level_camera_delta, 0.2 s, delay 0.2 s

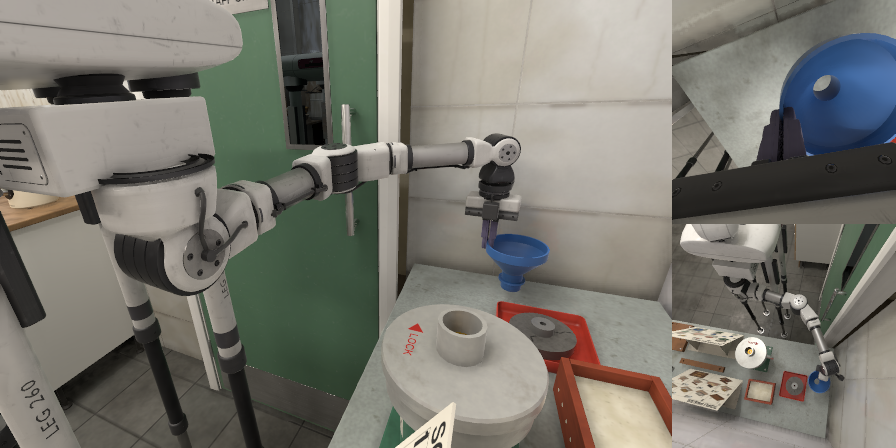R 349 373 740, 0 100 -1, 87 -1 -50, 2. Base. Camera 513, -2 38 93, 100 5 0

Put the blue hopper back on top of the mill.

R487403478500527500498 B500500500
